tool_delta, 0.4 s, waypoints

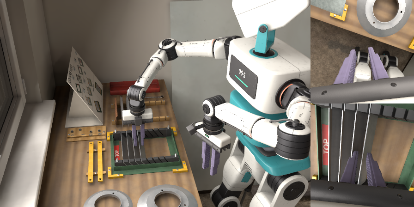R -83 1079 1436, 1 100 1, 99 -1 12, 20. L 185 917 1067, 0 100 1, -57 0 82, 31. Base. Camera 1135, 0 52 85, 100 1 0

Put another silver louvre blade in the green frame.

R507501469501500500499 B500500500
